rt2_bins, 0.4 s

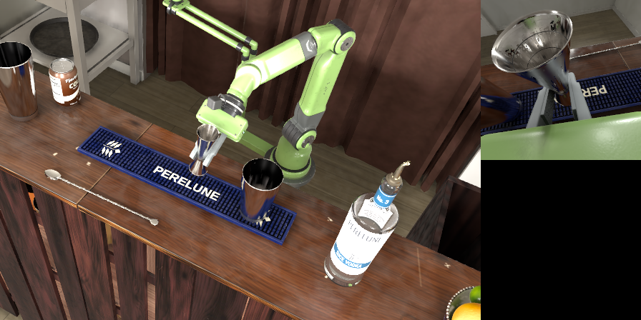R 412 -78 109, 82 5 -57, 14 -98 12, 24. Camera 1034 332 952, -61 -30 -74, -56 82 13

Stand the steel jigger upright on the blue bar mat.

0 130 120 91 144 127 125 231
